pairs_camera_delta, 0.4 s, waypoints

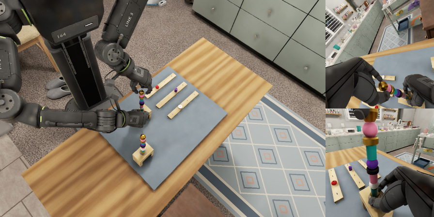R -85 16 913, 8 -17 98, 98 20 -5, 8, tips 17 23 104, 14 49 105, 5 38 52, -8 36 47, -18 35 43. L -76 -61 793, -8 50 86, -100 -7 -5, 14, tips 13 -21 104, 13 -59 105, 5 -36 62, -8 -34 55, -18 -33 50. Base. Camera 892, 7 -49 -87

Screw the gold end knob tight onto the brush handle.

R: position x=-2 y=+3 z=+7 rotation rx=-0.1 ry=-0.5 rz=+0.2 grip=-8 thumb thumb_x=-3 thumb_y=+14 thumb_z=-4 index index_x=+1 index_y=-12 index_z=-5 middle middle_x=+0 middle_y=+0 middle_z=+0 ring ring_x=+0 ring_y=+0 ring_z=+0 little little_x=+1 little_y=-1 little_z=+1 | L: position x=-2 y=+1 z=-1 rotation rx=+1.8 ry=-11.4 rz=-20.1 grip=-1 thumb thumb_x=+0 thumb_y=+0 thumb_z=+0 index index_x=+0 index_y=+1 index_z=+0 middle middle_x=+0 middle_y=+0 middle_z=+0 ring ring_x=+0 ring_y=+0 ring_z=+0 little little_x=+0 little_y=+0 little_z=-1 | base forward=+0 left=+0 turn_left=+0.0
